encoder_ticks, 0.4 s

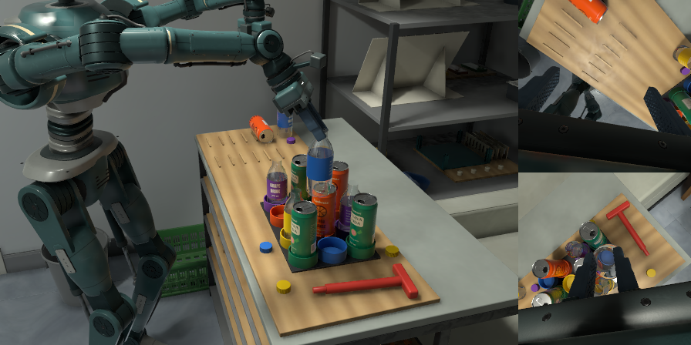R joints 108 17 -112 65 -92 56 -134, 687 -101 343, 56 6 -82, 10 -100 0, 23. L joints 105 86 -90 111 -84 104 -94, 360 429 334, -1 0 -100, 87 -50 -1, 110. Torso joints 466. Base. Camera 887 -1073 763, -29 84 -46, 95 32 -2
3275,2246,770,2792,1003,2690,529,23,3240,3029,1023,3312,1097,3227,974,110,466,0,0,2048

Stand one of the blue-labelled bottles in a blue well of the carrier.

3205,2138,768,2621,998,2678,524,21,3241,3030,1023,3313,1098,3226,974,110,466,0,0,2048
